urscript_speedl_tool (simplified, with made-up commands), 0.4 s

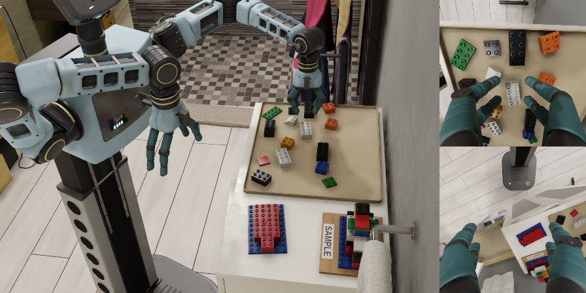R -166 777 920, 0 100 0, 55 0 83, 112, tips 19 -66 131, 19 66 131, -19 66 131, -19 -66 131. L 184 989 1337, -1 100 -4, 99 0 -17, 39, tips 19 27 131, 19 -28 131, -19 -27 131, -19 27 131. Base. Camera 1062, -5 64 76, 100 8 0

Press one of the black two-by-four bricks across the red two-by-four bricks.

right: speedl(in_tool([0.000, 0.000, 0.000, 0.00, 0.00, 0.00]), a=5)
right: rq_move(0)
right: set_thumb([0.000, 0.000, 0.000])
right: set_index([0.000, 0.000, 0.000])
right: set_middle([0.000, 0.000, 0.000])
right: set_ring([0.000, 0.000, 0.000])
left: speedl(in_tool([0.098, 0.010, 0.038, 0.00, 0.05, 0.01]), a=5)
left: rq_move(167)
left: set_thumb([0.000, 0.000, 0.000])
left: set_index([0.000, 0.000, 0.000])
left: set_middle([0.000, 0.000, 0.000])
left: set_ring([0.000, 0.000, 0.000])
set_base([0.000, 0.000, 0.000])
